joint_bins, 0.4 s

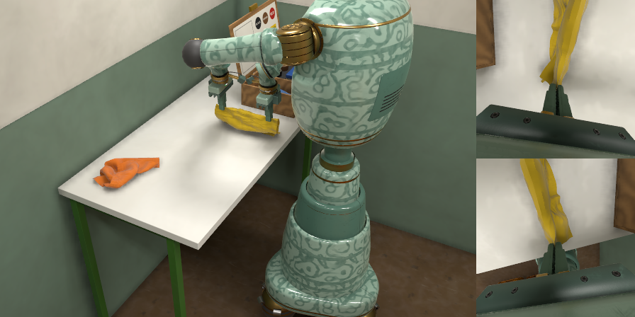R joints 65 -3 -103 96 96 -109 123, 275 61 93, 2 -11 -99, 26 -96 11, 2. L joints 81 28 -110 89 98 -68 -81, 464 119 93, 4 -11 -99, -27 96 -12, 2. Torso joints 421. Base. Camera -802 1359 1075, 57 -59 -57, -72 -69 0

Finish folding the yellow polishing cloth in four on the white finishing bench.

116 108 122 97 119 132 121 0 116 140 128 127 114 143 115 12 128 128 128 128
